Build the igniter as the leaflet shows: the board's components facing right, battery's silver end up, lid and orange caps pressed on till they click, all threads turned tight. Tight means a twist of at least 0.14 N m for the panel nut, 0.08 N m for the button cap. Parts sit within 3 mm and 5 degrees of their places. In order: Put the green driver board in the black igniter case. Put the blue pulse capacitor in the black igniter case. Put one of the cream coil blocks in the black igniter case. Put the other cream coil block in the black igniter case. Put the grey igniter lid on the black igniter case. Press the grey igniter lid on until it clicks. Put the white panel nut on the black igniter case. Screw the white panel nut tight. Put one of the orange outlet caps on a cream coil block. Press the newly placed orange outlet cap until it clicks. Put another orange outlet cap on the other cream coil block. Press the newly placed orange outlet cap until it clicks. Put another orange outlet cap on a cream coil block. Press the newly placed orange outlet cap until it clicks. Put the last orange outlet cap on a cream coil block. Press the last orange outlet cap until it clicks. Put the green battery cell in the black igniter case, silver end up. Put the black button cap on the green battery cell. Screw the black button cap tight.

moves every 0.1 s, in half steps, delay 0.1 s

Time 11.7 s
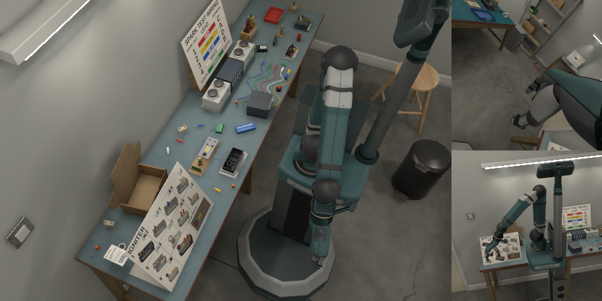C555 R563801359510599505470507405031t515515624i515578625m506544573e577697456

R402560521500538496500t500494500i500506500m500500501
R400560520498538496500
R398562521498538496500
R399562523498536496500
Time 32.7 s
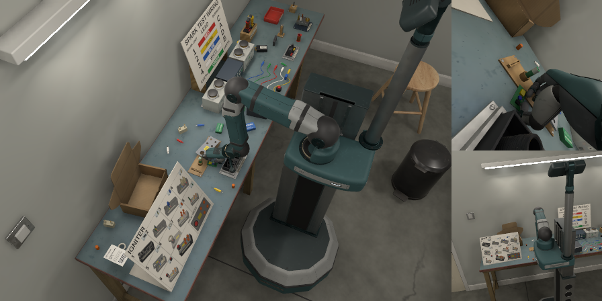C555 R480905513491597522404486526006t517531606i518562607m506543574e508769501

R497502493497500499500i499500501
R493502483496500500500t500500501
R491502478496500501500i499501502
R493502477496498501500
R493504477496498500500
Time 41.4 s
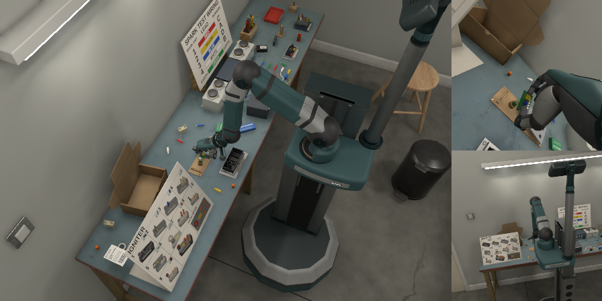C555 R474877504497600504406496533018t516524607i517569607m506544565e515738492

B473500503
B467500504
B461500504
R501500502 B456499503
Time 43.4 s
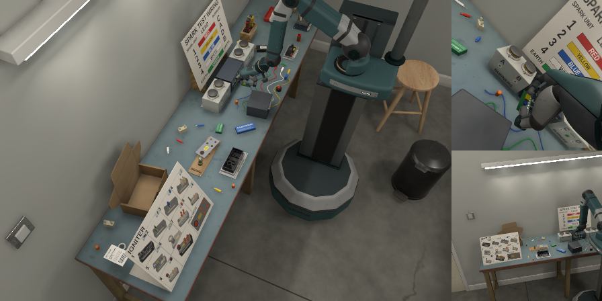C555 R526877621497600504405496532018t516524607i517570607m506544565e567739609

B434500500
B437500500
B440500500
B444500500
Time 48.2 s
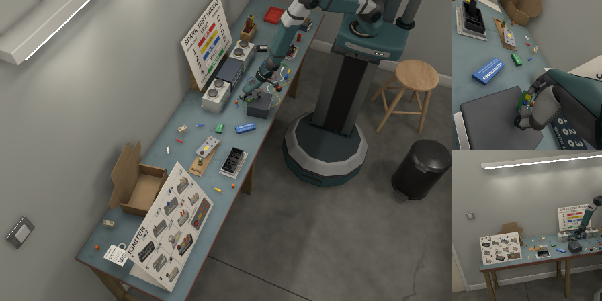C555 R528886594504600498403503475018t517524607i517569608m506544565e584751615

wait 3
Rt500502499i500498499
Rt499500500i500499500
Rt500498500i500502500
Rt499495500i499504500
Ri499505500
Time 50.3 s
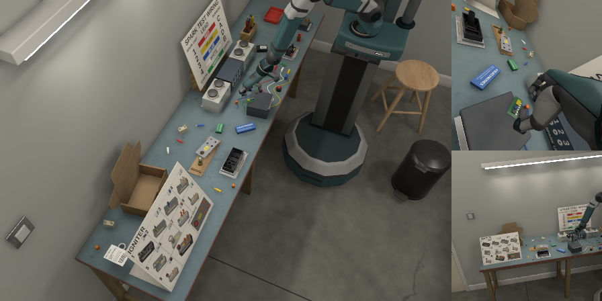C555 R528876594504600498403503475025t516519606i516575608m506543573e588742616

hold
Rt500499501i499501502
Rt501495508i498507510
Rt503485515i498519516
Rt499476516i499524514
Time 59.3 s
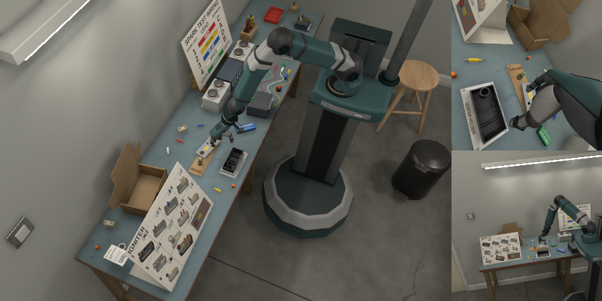C555 R495876524528596501404528491041t515509624i515587626m506543574e546738537

R529498605503520469500t500510500i500488500
R529500605501520470500t500504500i500492500
R529500605500520468500i500496499m500500499
R528500603498522468500t500501500i500495500m500500501
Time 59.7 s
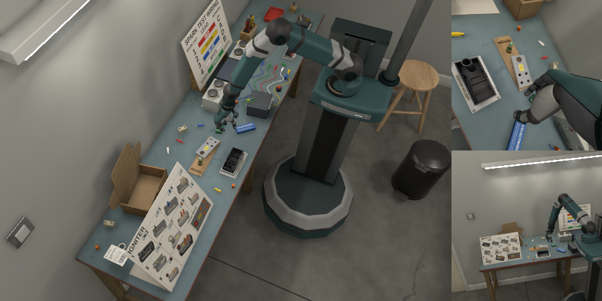C555 R502875546548587497413548505023t515520624i515574626m506543574e545739549

R528500601496522469500t500503500m500500501
R529500600494522470500i500496500m500500499
R529502598493522473500i500499500m500501500
R528502597493524473500
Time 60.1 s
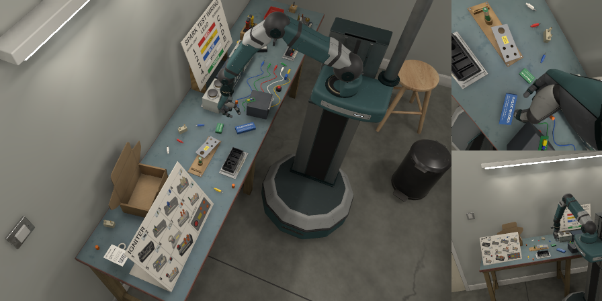C555 R508874567565574485427567517019t515522624i516570625m506543574e545744564

R529502594491524471500m500500501
R529502594489522472500
R527504588488520477500
R522512571490518480500
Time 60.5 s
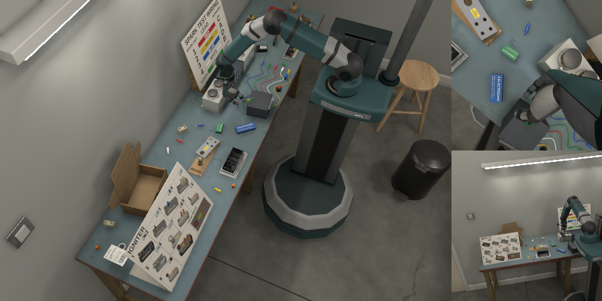C555 R515874587575559468446581522019t515523624i516571626m506544574e546754579

R516522550492512486500
R508534525496506491500
R503538507499502496500
R500526500
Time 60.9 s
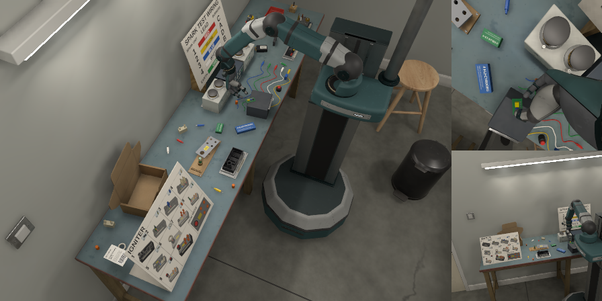C555 R518879597577549459456587522019t515523624i516571626m506543574e546765585

hold
hold
R499500498
R501502497
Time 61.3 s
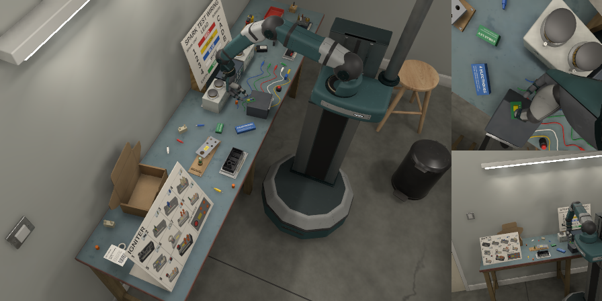C555 R518882597577550459455587522019t515523624i516571626m506543574e546766585

R507504495
R515508494
R519510493
R517510493
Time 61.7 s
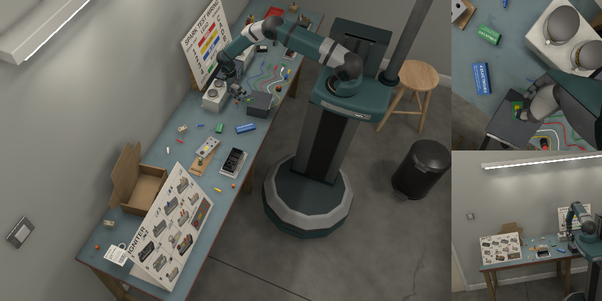C555 R520883596577550459455587522019t515523624i516571626m506543574e546765585

R515510494
R512508493
hold
hold
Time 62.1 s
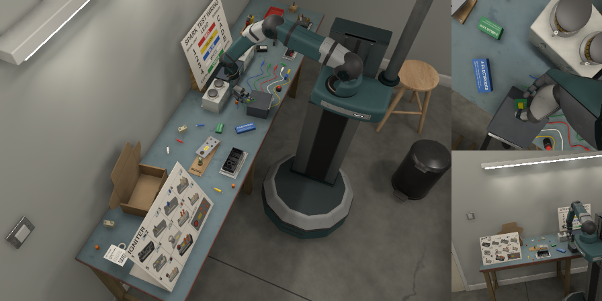C555 R523885594577550459455587522019t515523624i516571626m506543574e546765585

hold
Rt500505500i500495500
hold
Rt500505500i500494500
Rt500505500i500494500
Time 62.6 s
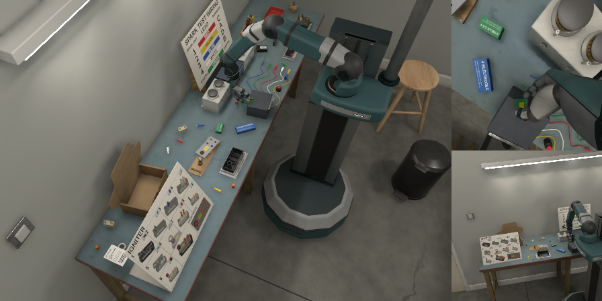C555 R523885594577550459455587522013t516527624i516567626m506543574e546765585

Rt500504500i500494500
Rt499504500i500494500
Rt499504500i500494500
Rt500505500i501494500
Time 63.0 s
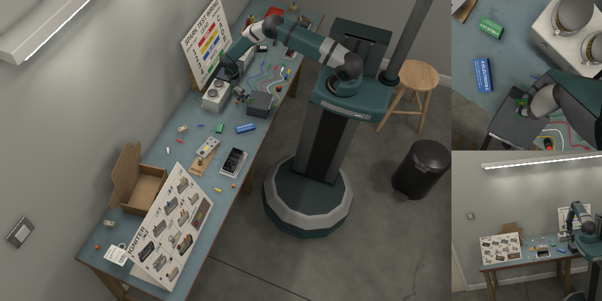C555 R523885594577550459455587522005t515532625i516560626m506543574e546765585

Rt500505500i501494500
Rt500500499i501493500
Rt500504498i500496498m500500499
Rt500506498i500495498m500500497
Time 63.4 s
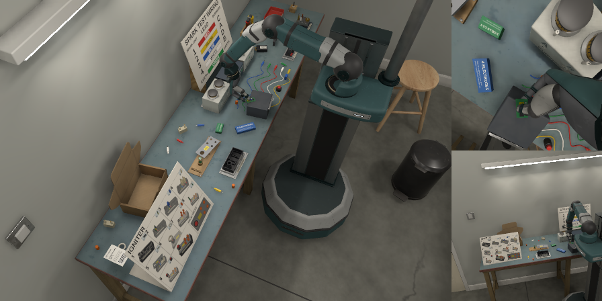C555 R523885594577550459455587522002t515532625i516555627m506543574e546765585

Ri500498498
Rt500506499m500500497
Rm500500497
hold
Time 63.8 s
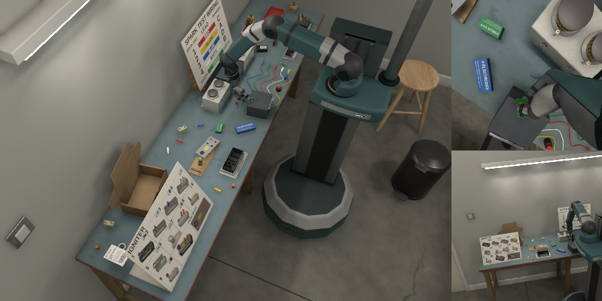C555 R523885594577550459455587522001t515534624i516555625m506544571e546765585

hold
R500496500
R500492500
R501490502
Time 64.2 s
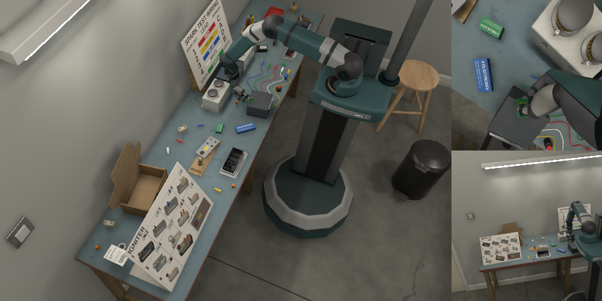C555 R523884594577550459455587522000t515534624i516555625m506544569e546764585

R503490501
R502486499
R500480500
R498478501
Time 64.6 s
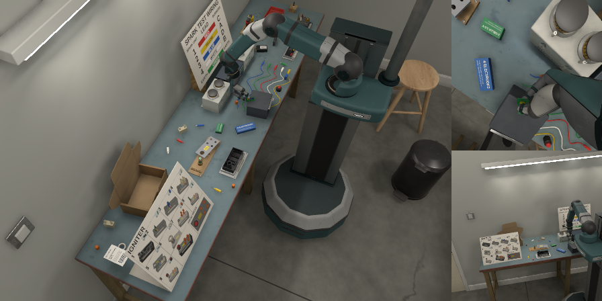C555 R523882594577550459455587522000t515535624i516555625m506544569e547761585

R500478500
R502480499
R500480500
R500486500
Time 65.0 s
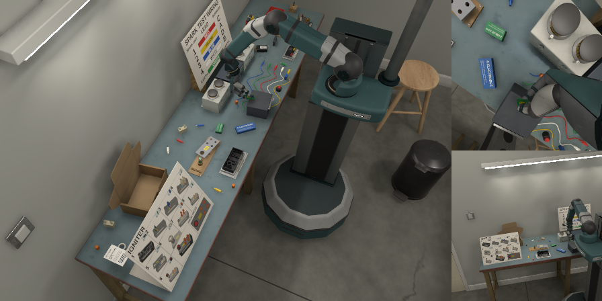C555 R523877594577550459455587522000t515535624i516555625m506544569e548757585

R500496500
hold
hold
R500486494501498502500
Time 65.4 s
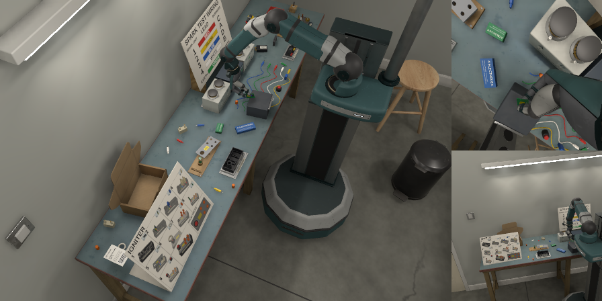C555 R523876594577550459455587522000t515535624i516555625m506544569e548757585

R497474486501494504500
R493480471502486510500
R490494454504478516500
R488500442506472519500
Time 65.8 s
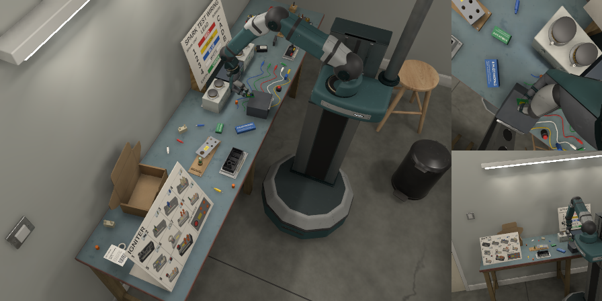C555 R522873590577554466449584520000t515535624i516555625m506544569e548750579

R487500441506470521500t502503499i501496499m500500499
R489500440504470522500
R489500440504470522500
R490500442504470520500
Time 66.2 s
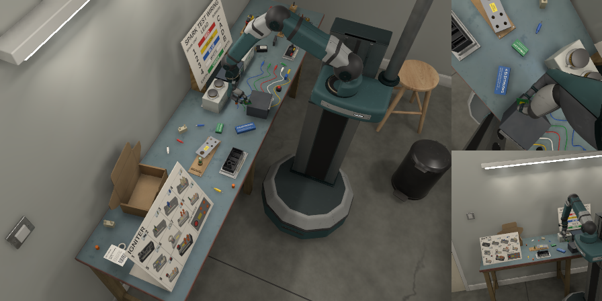C555 R519873578573567485434574509000t516535624i517554625m506544569e547742569

R490500442504470520500
R490502442504468522500
R490502442504468522500
R491502441504470520500
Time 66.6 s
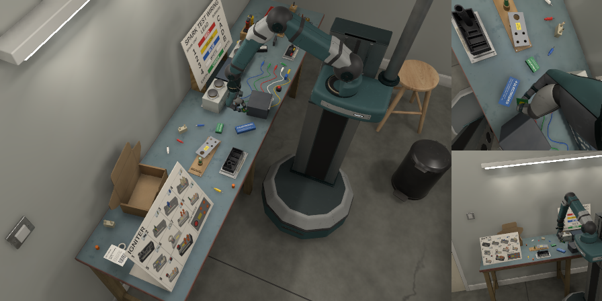C555 R516874566563578503422563495000t516535624i517554625m506544569e548737559

R491502439504470520500
R491502439504470520500
R491502439504470522500
R491502439504470522500
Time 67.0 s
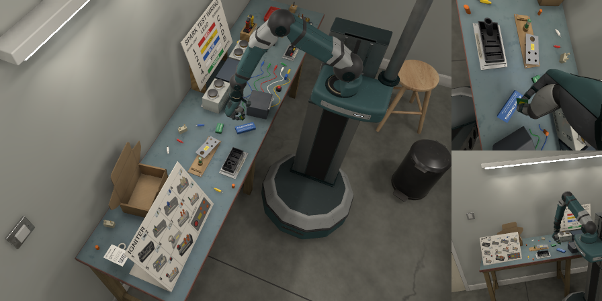C555 R514875553548586518417551478000t516535624i517554625m506544569e548734550

R491502439504468522500
R493502438504468522500
R492502436503470523500
R492504436503472523500t500505499i500497499m500500499
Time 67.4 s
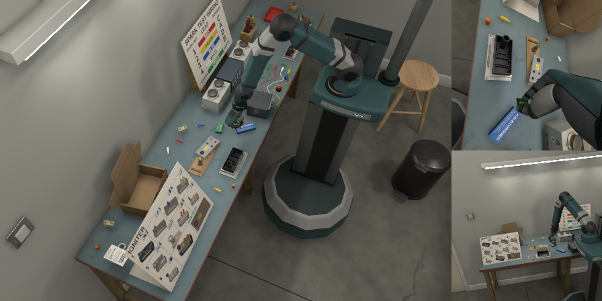C555 R511875541527591530417538459000t516535624i517554625m506544569e549733541

R492504436503470523500
R492504436503470523500
R492506436503470523500
R491506435503470523500i501496499m500500499
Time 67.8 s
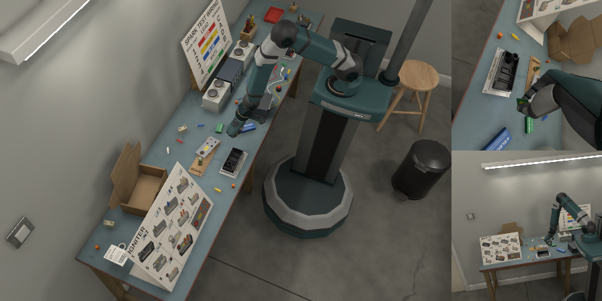C555 R508876529505593535423526442000t515535624i516554625m506544568e549734532

R493506434502472525500
R494504436502472525500t500503499i500497499
R492506436502472525500t500504499i500496499
R491506435502472525500i500497499
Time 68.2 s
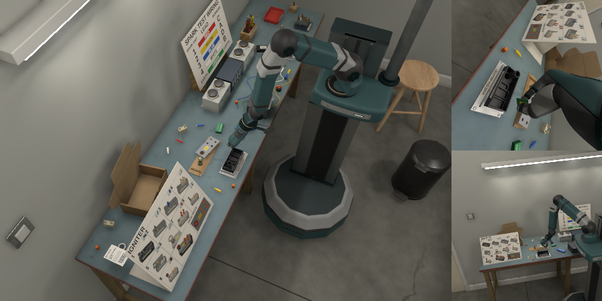C555 R505877515480591536433514427000t515535624i516554625m506544567e549738524

R490506433502472527500t501504499
R490506433500474528500
R492508432500474528500t501505499i501496499
R492508432500474528500t501506498i501495498
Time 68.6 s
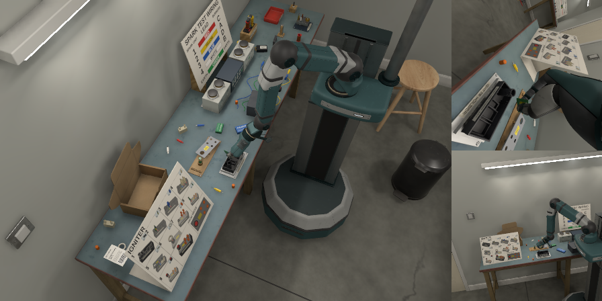C555 R502878502456585531447503415000t515535624i516554625m506544567e548744515

R490508433500476528500i501494498m500501499
R491508441500480526500t501507498i501493498m500501498
R494506453500484522500t501508497i501493497m500500497
R497504471501490513500t501507498i501493498m500500497
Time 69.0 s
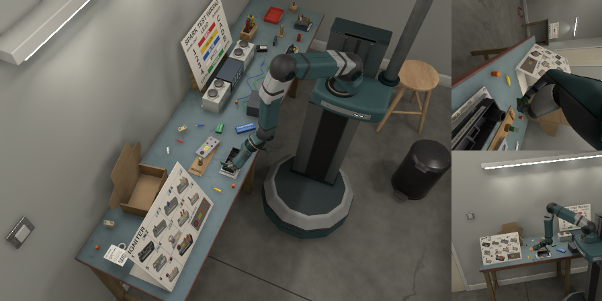C555 R499880488437574522462495408000t515536624i516554625m506545566e548752507

Rt501504499i501497499m500500499
Rt500503499i500498499m500500501
Ri500497499m500500503
B499500500
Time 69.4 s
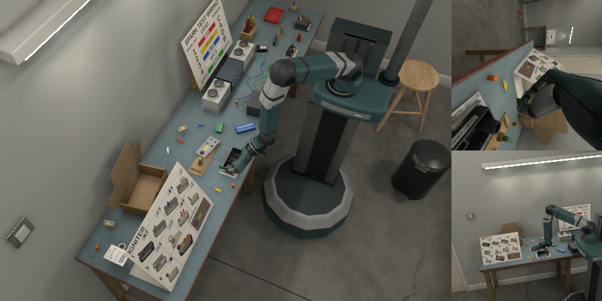C555 R499880486433572521464494407000t515535624i516554625m506545565e548753507

B491500500
B476500500
B461500500
B455500500
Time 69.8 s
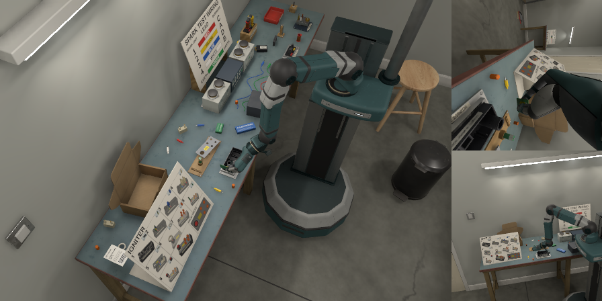C555 R501880491434572521464494407000t515535624i516555626m506545567e552753515

B459500499
B471500499
hold
hold
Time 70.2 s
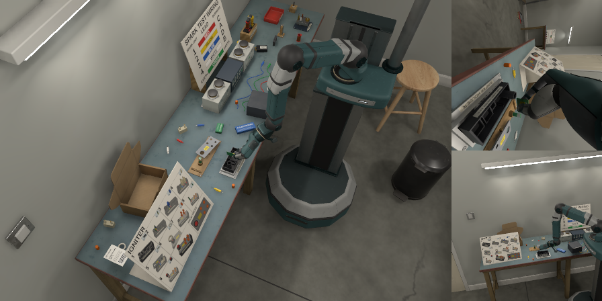C555 R508880506433572521464494407000t515535624i516554626m506545567e557753527

hold
Rt501504499m500499501
hold
hold
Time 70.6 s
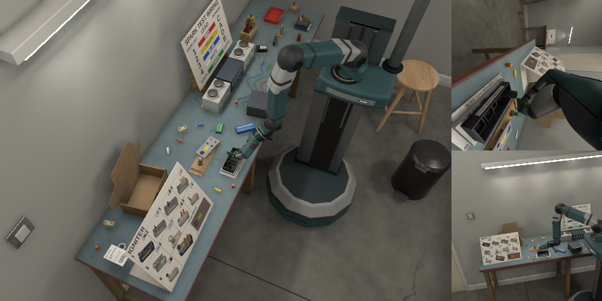C555 R507880506433572521464494407000t515535624i516555626m506544567e556753526

R499500498
hold
hold
hold
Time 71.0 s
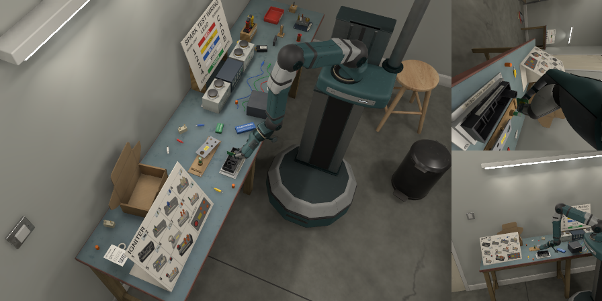C555 R507880506433572521464494407000t515535624i516555626m506544567e557753526

R499502498
R500516494499498507500
R498530490496496512500
R498532490498496512500
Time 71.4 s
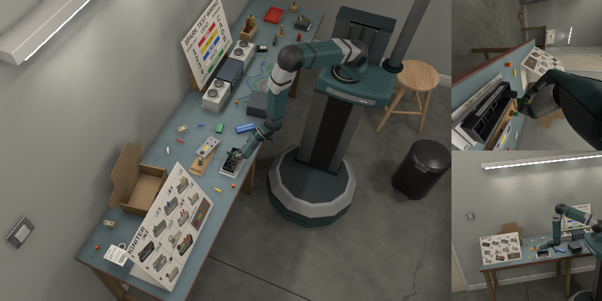C555 R507882505431570520465492406000t515535624i516555626m506544567e555758525

R500526494499498507500
R500522496
R500520496
R501514497
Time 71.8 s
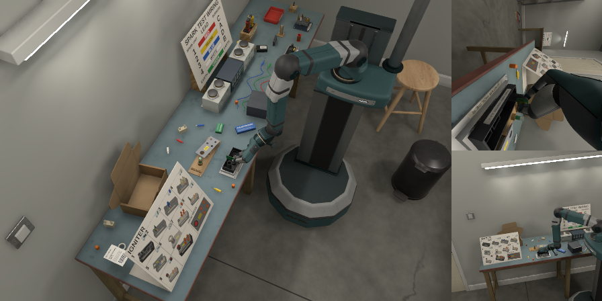C555 R507887503428567518467490406000t515535624i516555626m506544567e554764524

hold
hold
R500500500500500500500
hold
R499500498498502494500
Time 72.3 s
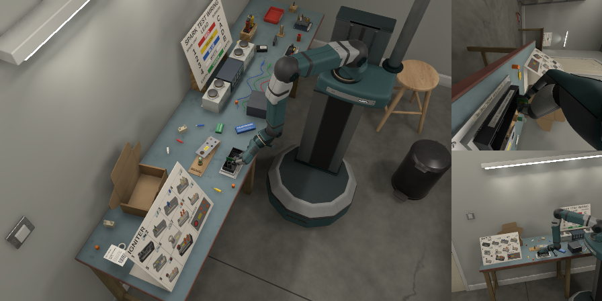C555 R507889503428567518467490406000t515535624i516555626m506544567e554765524

R499500496497504488500
R499502496498504490500
R499506498
R500506500
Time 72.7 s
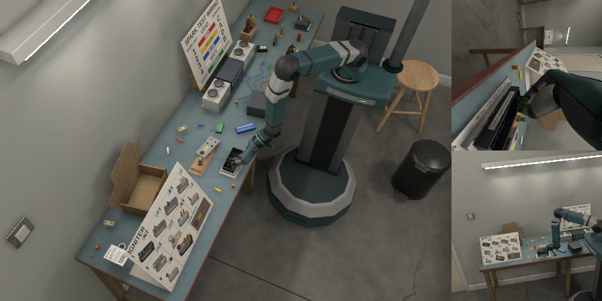C555 R507889503432571518465490407000t515535624i516555626m506544567e554764524

R498504501
R499502503501500502500
R501504502501498504500
R503506501502496506500
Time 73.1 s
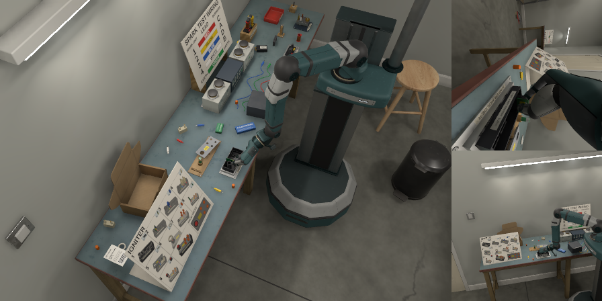C555 R506890503431570518465490407000t515535624i516554626m506544567e554765524

R504508500501496508500
R504508500501498508500
R503508501500498506500
hold
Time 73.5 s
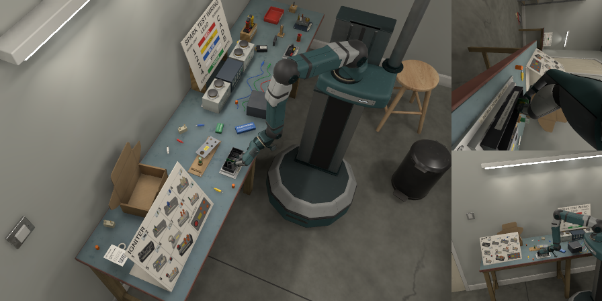C555 R507892503427567518468490406000t515535624i516555626m506544567e554768523

R500502500
hold
hold
R500502500
R500504500t500503500
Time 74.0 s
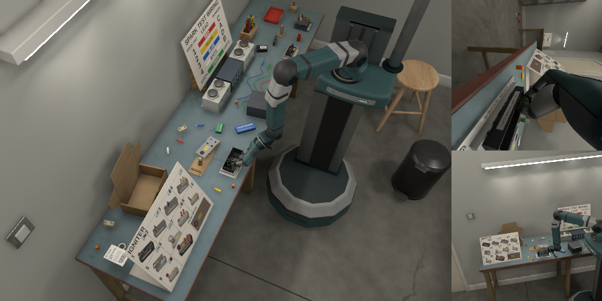C555 R507892503427566517468489406000t515535624i516555626m506544567e554769523

R500506500
hold
R500502500t500505499i501495499
hold
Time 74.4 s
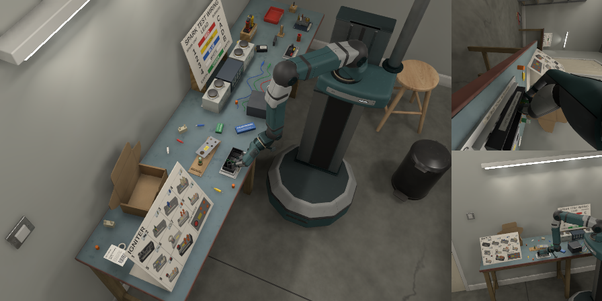C555 R507893503427566517468489406000t515535625i516554626m506544567e554770523

hold
hold
Rt500503499i500496499
R501500502t500501500i500499500
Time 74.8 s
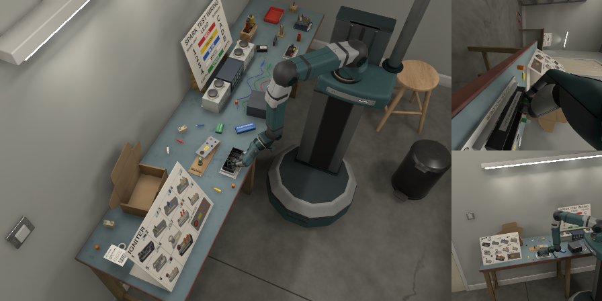C555 R507893503427566517468489406000t515535625i516554626m506544567e554770523

R501500504t500499500i500501500
R501500504t500497500i500503500
R501500504t500496500i500503500
R503498501t500497500
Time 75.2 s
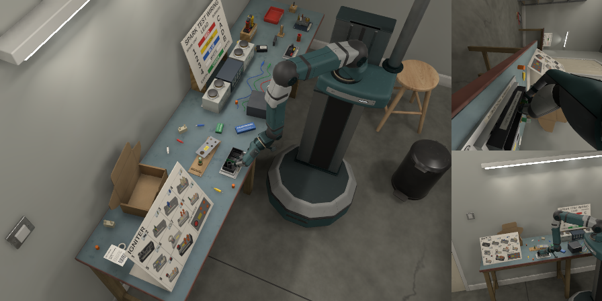C555 R507893504427566518468489406002t515533625i516556626m506544568e553770523

R506494498t500501500
R507486497t500502500i500502500
R511472500500498500500i499503500m500500501
R514460503m500500502
